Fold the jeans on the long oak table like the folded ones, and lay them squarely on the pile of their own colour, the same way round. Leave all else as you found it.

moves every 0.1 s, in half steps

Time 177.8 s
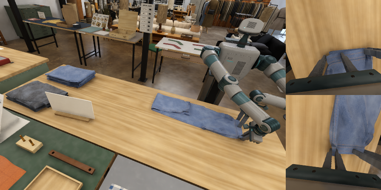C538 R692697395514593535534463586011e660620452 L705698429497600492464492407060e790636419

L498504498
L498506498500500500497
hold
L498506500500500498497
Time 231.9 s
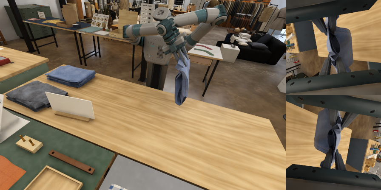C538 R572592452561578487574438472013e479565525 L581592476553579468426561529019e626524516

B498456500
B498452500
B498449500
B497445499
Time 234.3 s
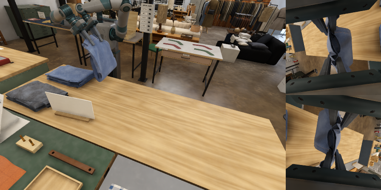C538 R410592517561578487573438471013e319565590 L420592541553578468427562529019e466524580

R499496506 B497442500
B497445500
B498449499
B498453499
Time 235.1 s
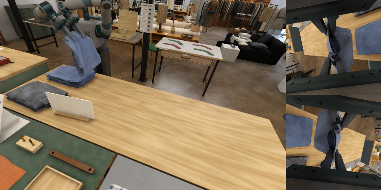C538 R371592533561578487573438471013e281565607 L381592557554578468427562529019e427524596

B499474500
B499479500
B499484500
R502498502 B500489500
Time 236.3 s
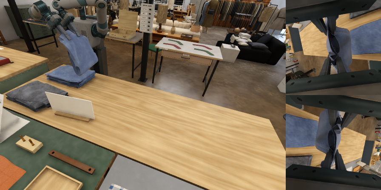C538 R361592537561578487573438471013e270565611 L371592561554578467427562529019e416524601

L500496504
hold
hold
hold
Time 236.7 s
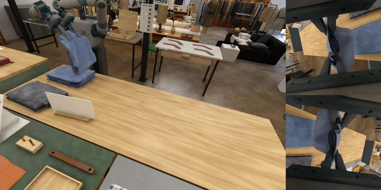C538 R361592537561578487573438471013e270565611 L371592561554578467427562529019e416524601

hold
hold
hold
hold
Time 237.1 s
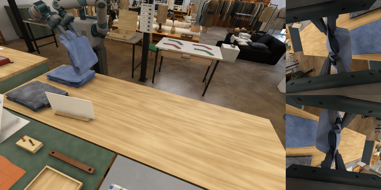C538 R361592537561578487573438471013e270565611 L371592561554578467427562529019e416524601

hold
hold
hold
hold
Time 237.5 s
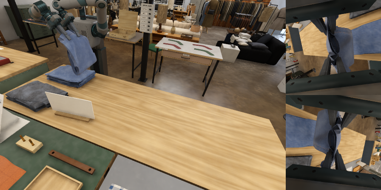C538 R361592537561578487573438471013e270565611 L371592561554578467427562529019e416524601

hold
hold
hold
hold
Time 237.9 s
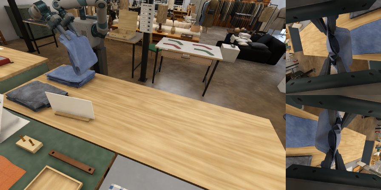C538 R361592537561578487573438471013e270565611 L371592561554578467427562529019e416524601

hold
R500500504 L498498504498500500500
R500504504498500500500 L498504504
R500510502 L500510502496502500500
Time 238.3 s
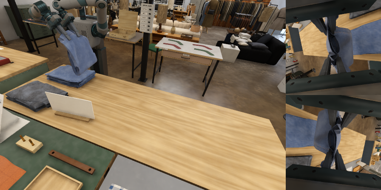C538 R361593537561578486573438471013e270565611 L371593561553578467427562529019e416524601

R500514502496502500500 L502514502496502500500
R500518502496502500500 L502520502494502499500
R500520502494502501500 L502522500494504501500
R498522502494502501500 L502524500
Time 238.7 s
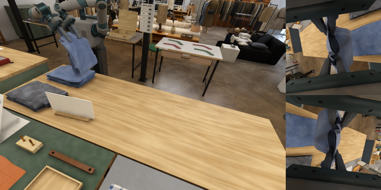C538 R362596537560578484573438471013e268566611 L371597561552578465427562528019e417526599

R498522502494504501500 L502524500496504502500
R500524502 L502524500496504500500
R500522502496504502500 L502524500494504499500
R500522502496504502500 L502526500494504499500e503510490
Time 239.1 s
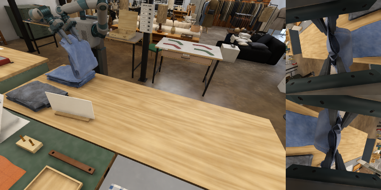C538 R362600537559579481573438471013e266567611 L372602560551578462427562529019e419527598

R500522500496504502500 L502526500494504501500e505510490
R500522502496502502500 L502524500e505510490
R498518502496502502500 L502520500496504502500e503510490
R498514502496502500500 L502516500e501508492
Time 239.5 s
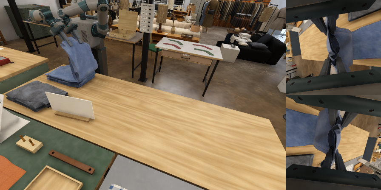C538 R362605536557579478574439471013e265568611 L373607559549577459427561529019e420529597

R498510502496502500500 L500510502496502500500
hold
hold
hold
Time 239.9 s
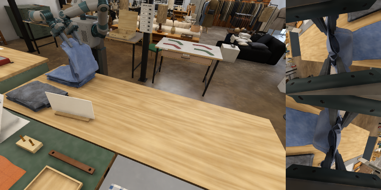C538 R362606536557579477573438471013e264569611 L373608559548577458426561529019e420529596

hold
hold
hold
hold
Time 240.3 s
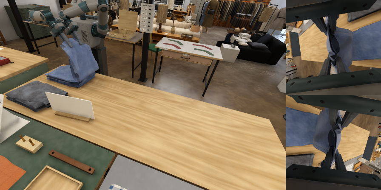C538 R362606536557579477573438471013e264569611 L373608559548577458426561529019e420529596

L498496504
hold
hold
hold
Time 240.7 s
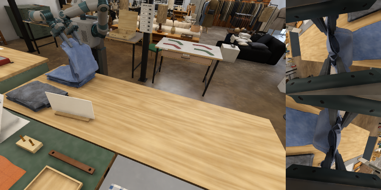C538 R362606536557579477573438471013e264569611 L373609559548577458426561529019e420530596

hold
hold
R500500500500498500500 L498498500498498498500
R500504496500494500500 L496504498498494498500
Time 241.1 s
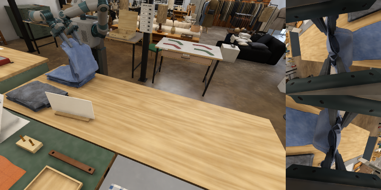C538 R362607536557579477574438472013e264569611 L373609559548577458426562528019e420530596

R501510492500490500500 L492510495498490498500
R497516490498488500500 L486516495500488498500
R493522491498488498500 L482520496500488500500
R488524497498490498500 L478524500498490500500
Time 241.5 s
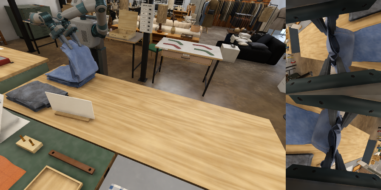C538 R362610533559579481575438477013e266572609 L371612557551577462425562523018e416531594

R484524502 L477524506
R479526508 L477526510
R477526512 L477524512
R475524514 L477524514500500498500
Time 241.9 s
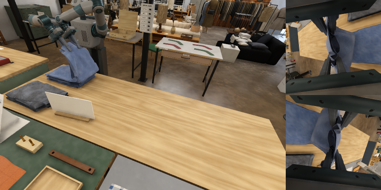C538 R359615534559578482575438478013e263576609 L367617558552577462424562521018e411532591

R474522516 L475522514e461506488
R472522515500500498500 L472520515e459504490
R470520515498500496500 L472518515498500496500
R470520515 L472518515
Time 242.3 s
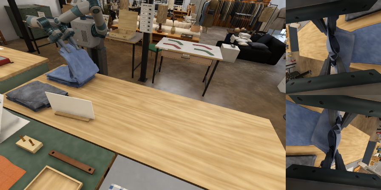C538 R355618536560578481575437478013e256578609 L364621560552576462425562522018e405533590

R470518515498500496500 L473518513498500496500
R470518515 L471516513498500496500
R470518515498500496500 L472516515
R470518515 L472516515498500496500
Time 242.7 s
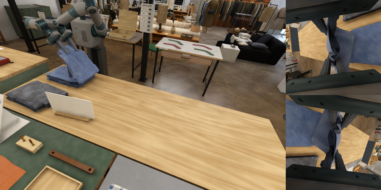C538 R350622538561577481573436478013e250581611 L359625562554575462426564522018e398534588

R470518515498500496500 L472518515498502496500
R472518515 L470518515498502496500
R472518515498500496500 L472518515496502496500
R472518515498500496500 L472518515
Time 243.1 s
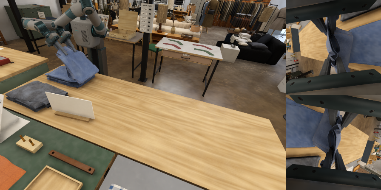C538 R345626540563575480572434479013e243584613 L354628564555574461428566522018e391536587

R472520515 L472518515498500496500e452510495
R472520515498500496500 L472518515498500496500e454512496
R472520515 L474518516e454512496
R472520515498502496500 L475520514498502496500e456514494
